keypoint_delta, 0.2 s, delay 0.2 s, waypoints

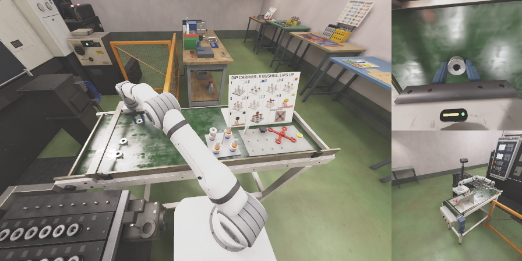R -354 576 595, 0 100 0, 99 0 13, 41. Base. Head -6 48. Camera 597, 0 74 67, 100 0 0

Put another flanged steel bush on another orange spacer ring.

R500499500540501505461501495 B500500500
